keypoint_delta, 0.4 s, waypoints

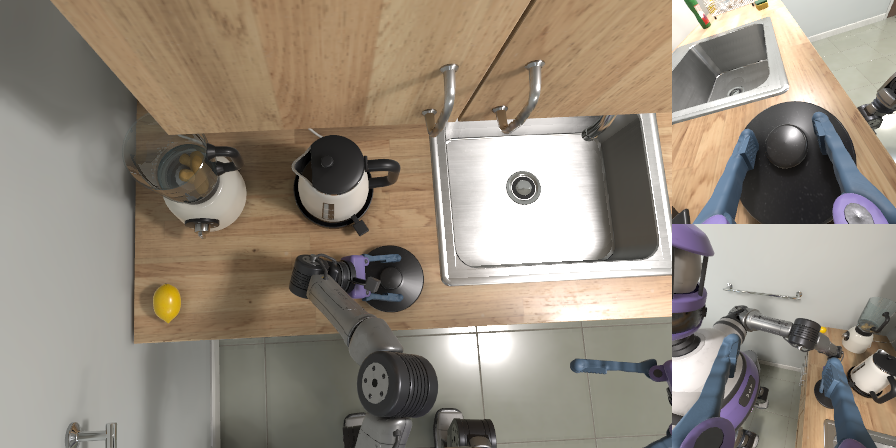R 320 703 -111, -88 41 -23, -15 22 96, 100. L 132 1203 91, 85 53 3, 3 0 -100, 68. Camera 1247, 1 99 17, 100 -1 0

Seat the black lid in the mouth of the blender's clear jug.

R500500500 L500500500498499538501499462
